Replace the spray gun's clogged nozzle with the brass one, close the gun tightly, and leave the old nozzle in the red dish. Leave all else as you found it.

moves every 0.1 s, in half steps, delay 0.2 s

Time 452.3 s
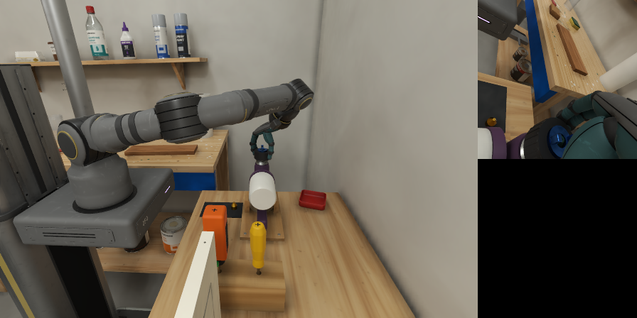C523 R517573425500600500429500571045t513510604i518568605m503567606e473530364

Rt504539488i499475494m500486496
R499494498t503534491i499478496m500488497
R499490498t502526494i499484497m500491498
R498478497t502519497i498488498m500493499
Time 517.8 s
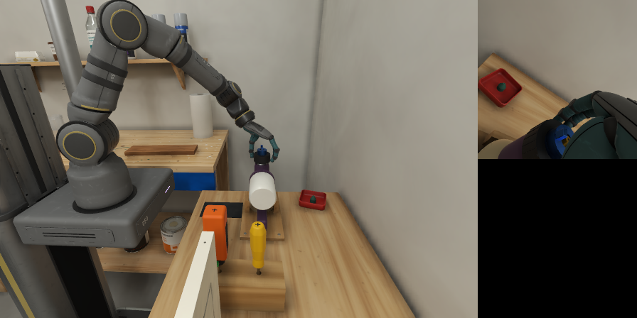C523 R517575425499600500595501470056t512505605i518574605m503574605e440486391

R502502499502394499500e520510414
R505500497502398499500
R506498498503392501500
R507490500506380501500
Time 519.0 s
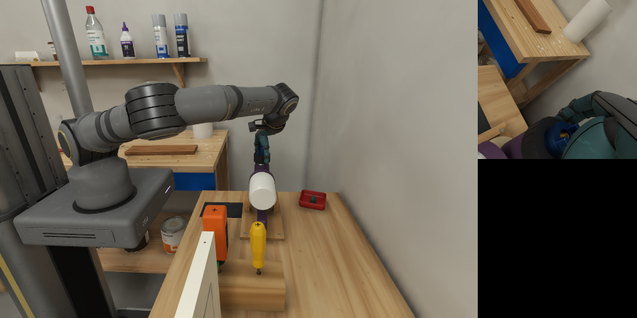C523 R517575425501600499466501594056t512505605i518574605m503574605e466524352

R499498498500484500500
hold
hold
hold
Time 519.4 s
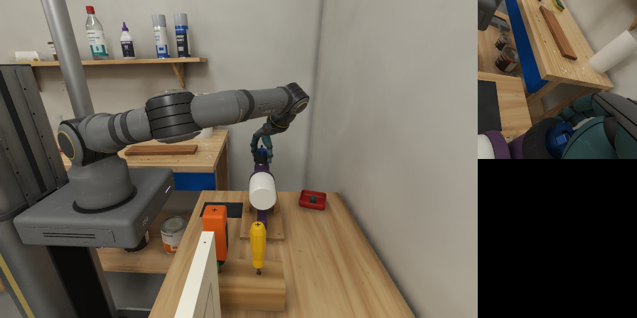C523 R517575425500600500444500583056t512505605i518574605m503574605e471528359

Rt500505500i500495500m500494500
R500500500500502500500t500511500i500489500m500489500
Rt500512500i500488500m500488500
R500500500500508500500t501500500i500495500m500495500
R501500497500530500500t502518497i500490498m501497499
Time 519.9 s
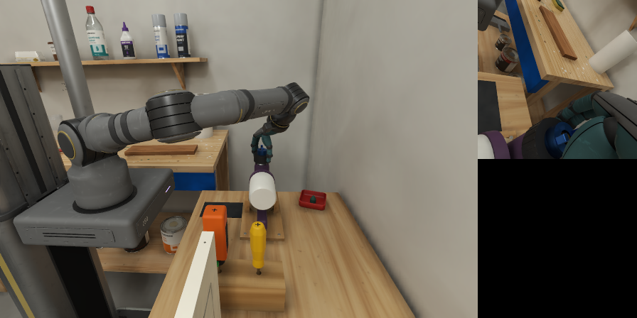C523 R517575425500600500444500583045t512509605i518568606m503566605e471528359

R501500497500558500500t504538489i499478495m501491497e472484451
R501500497500592500500t505549479i499469490m501486495
R499498498500618500500t505547480m500485495
R499498498500636500500t506549477i499466488m500481494
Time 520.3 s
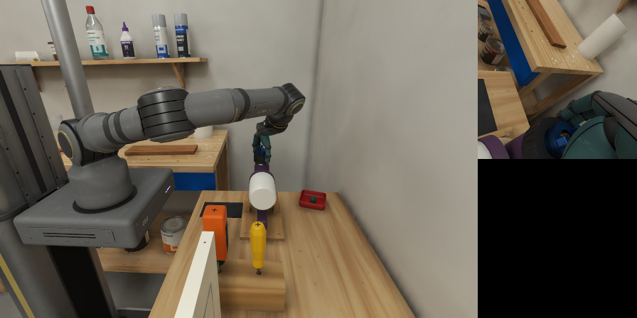C523 R517575425500600499463501593043t512511604i518567605m504566605e469527356

R498500501502642499500
R500500500502642499500
R500504500502640499500
R500502500502628499500
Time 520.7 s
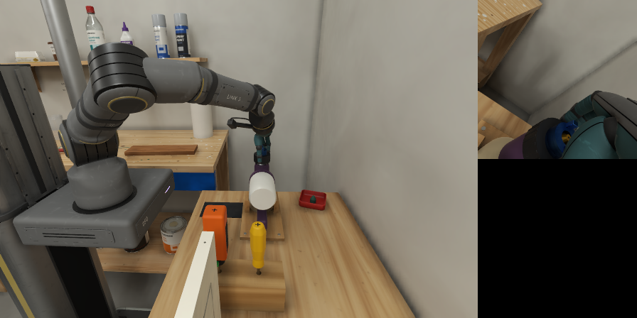C523 R517575425500600498539502592042t514512605i512567605m501565605e456511348

R500500500502614499500e421410669
R500498500503604498500
R500498500503606498500t503548477i504465488m503483495
R500496500501612497500
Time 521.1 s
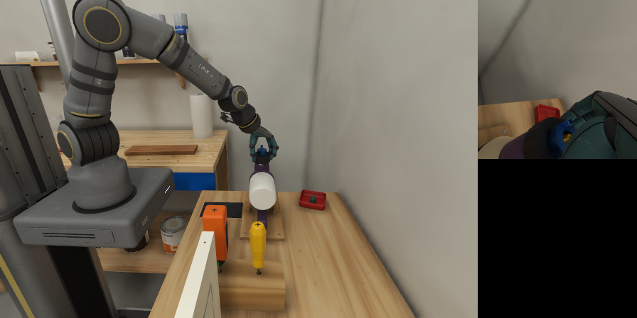C523 R517576425498600499591502542042t514512605i513567605m501565605e441487374

R501498502501622497500
R502498503499632498500t506548478i496466488m501481494
R502498503499632498500t509546479i494468489m500481494
R502498503497624499500t514543482i491472491
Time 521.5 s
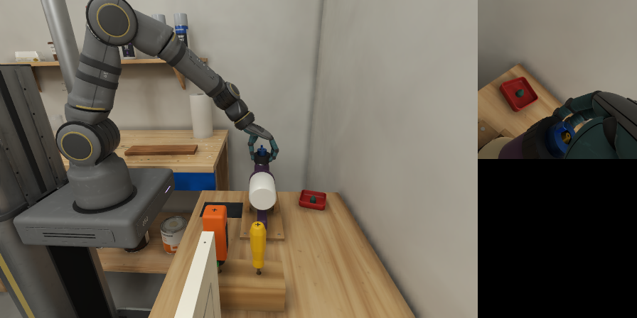C523 R517576425499600501595501468039t504514603i526564605m504566605e439486390

R501498502497606499500t518538486i488478493m499484495
R500498500498588501500t520535489i491479494m500486496
R500498500498570501500t519533491i493480495m501488497
R501498502498554501500
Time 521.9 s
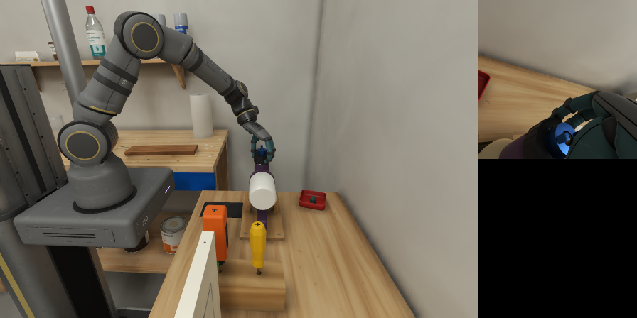C523 R517576425501600501560500420040t504513603i523565605m502565605e446491396

R502498503498538501500t514536489i495476494
Rt514539487i495474493m502488497
Rt515547479i496468489m502484495
Rt515549477i497466487m502483494
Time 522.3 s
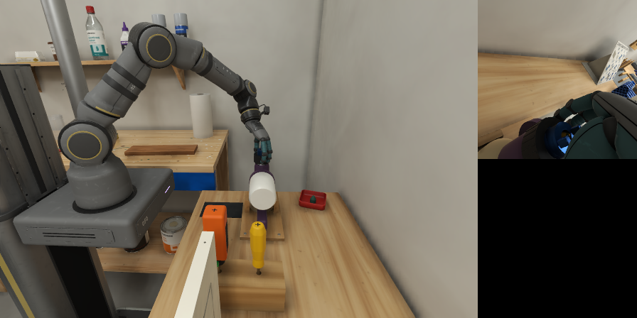C523 R517576425501600500533500406041t508512604i521566606m502565605e451496401

Rt516549476i496466487
Ri495465486
Rt512540486i501473492m502487496
R507498503t502515498i502489499m501496499
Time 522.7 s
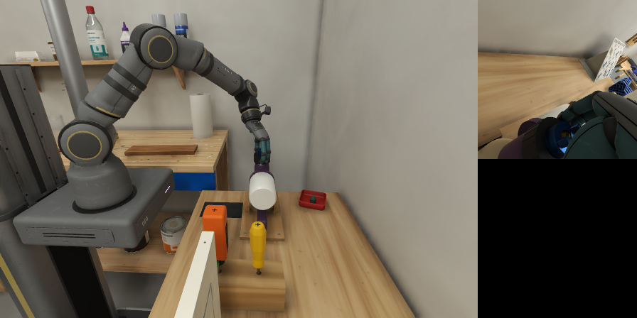C523 R516576425501600500532500405041t510512604i514567605m502564605e452496401

R509498503501498502500t496500499i501500500m499501500
Rt497499499i501501500m499502500
Rt499499500i501501500m500502500
Rt500499500i500502500m500502500
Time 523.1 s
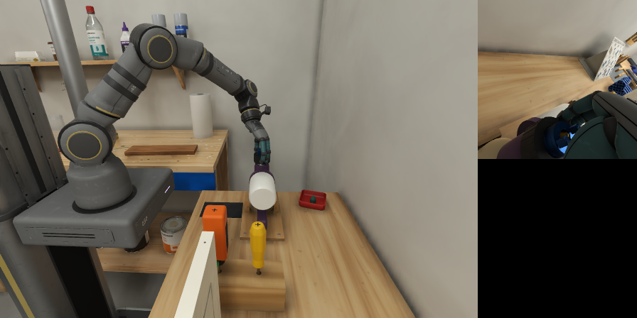C523 R517576425501600500531500405045t509510604i517569606m502566605e452496401

Rt501496500i500505500m501505500
Rt504490500i500510500m501512500
R500494500t504488500i500514500m502517500
R499472498t503487500i500513499m501516500
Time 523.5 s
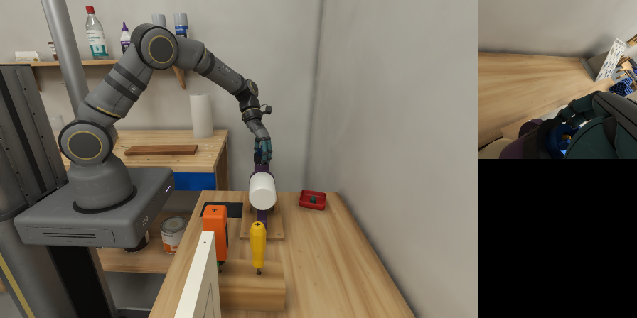C523 R517575425500600501532500405052t508506604i518572606m502570605e452496401

R496444498500502500500t502492500i500508499m501508500
R488418493501500494500i500502500m500501500
R473406489502494489500t501500500i500499500
R449420479505488479500
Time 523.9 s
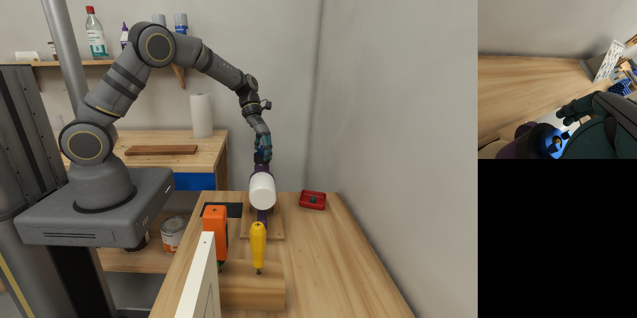C523 R517570425500600501532500405081t512492604i518587605m503587606e451495401

R427444470508482473500
R413466464509480467500
R409476462508480466500
R416480465508480468500
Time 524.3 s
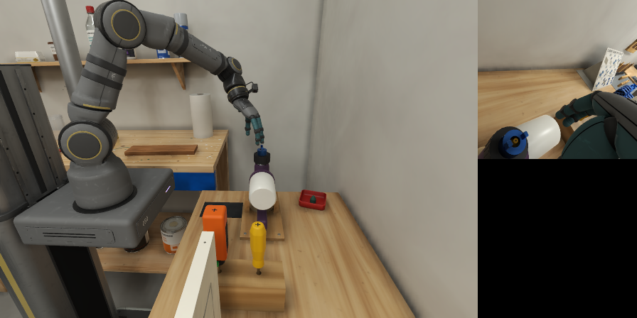C523 R508557422513599505539499408080t513493604i518585605m503586606e437486395

R428484469507482474500
R454490478505488482500
R477496487
hold
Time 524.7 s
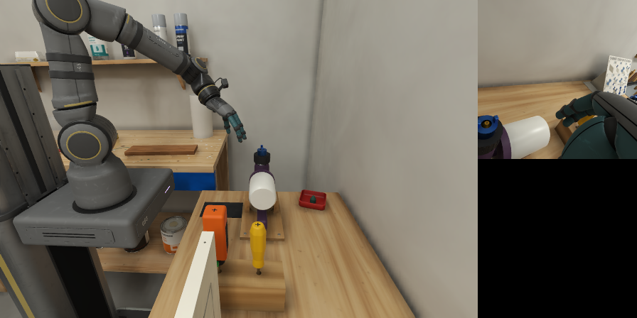C523 R495554417530595512549495413080t513493604i518585605m503585606e413480387

hold
hold
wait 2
R503500498
hold
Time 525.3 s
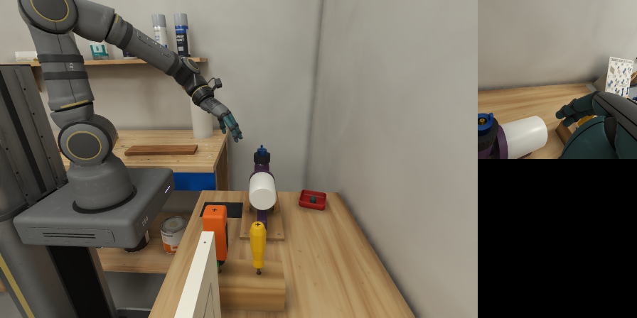C523 R493554416532594513550495413080t513493604i518585605m503585606e408480385

hold
hold
hold
hold
hold
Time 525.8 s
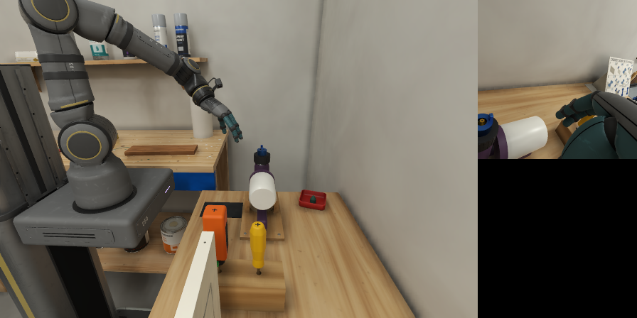C523 R493554416532594513550495413080t513493604i518585605m503585606e408480385

hold
hold
hold
hold
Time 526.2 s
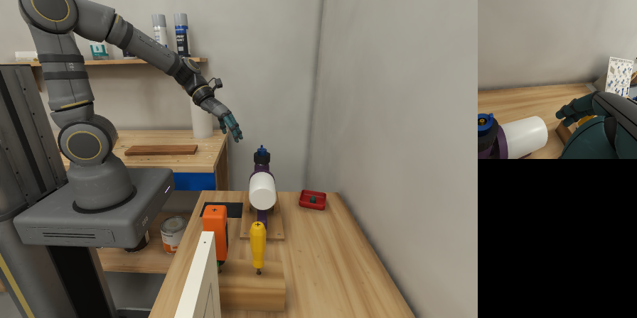C523 R493554416532594513550495413080t513493604i518585605m503585606e408480385

done
